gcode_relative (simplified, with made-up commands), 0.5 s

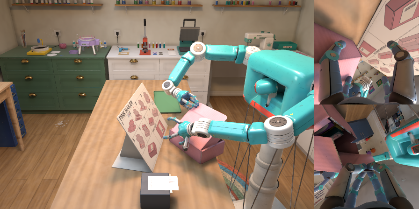R 444 -112 180, -44 88 -18, -32 3 95, 3, tips 0 -9 122, 9 0 122, 0 7 123, -8 0 122. L 595 -10 106, 33 -80 -50, 88 45 -14, 118, tips 0 66 123, 67 0 123, 0 -66 123, -66 0 123. Base. Camera 965 1015 773, -24 -87 -43, -97 26 1

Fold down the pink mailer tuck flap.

T1 G91 G1 X-5.1 Y-1.7 Z-22.4 A12.9 B-30.2 C-3.7 S0.0
T1 M100 (index) 0.5 1.0 0.9
T1 M100 (ring) 0.3 1.0 1.6
T2 G91 G1 X0.0 Y0.0 Z0.0 A0.0 B0.0 C0.0 S119.8
T2 M100 (middle) 0.0 -1.2 -0.1
